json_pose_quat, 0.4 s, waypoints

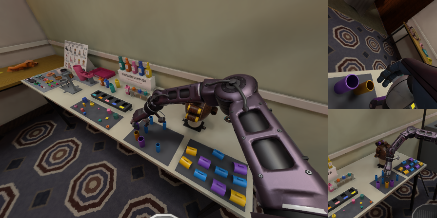R 518 109 879, 14 6 -99, -15 99 3, 32, tips 12 17 104, 20 61 105, 5 62 105, -8 34 55, -18 33 50. Base. Head 0 42. Camera 135 -2 1337, 74 -1 -67, -1 -100 0
{"arm": {"position": [0.518, 0.109, 0.879], "rotation": [0.074, -0.074, 0.994, 0.023], "gripper": 0.032, "thumb": [0.012, 0.017, 0.104], "index": [0.020, 0.061, 0.105], "middle": [0.005, 0.062, 0.105], "ring": [-0.008, 0.034, 0.055], "little": [-0.018, 0.033, 0.050]}, "base": [0.000, 0.000, 0.000], "head": [-0.008, 0.733]}

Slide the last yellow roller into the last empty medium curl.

{"arm": {"position": [0.518, 0.142, 0.855], "rotation": [0.002, 0.004, 1.000, -0.001], "index": [0.020, 0.060, 0.105]}}
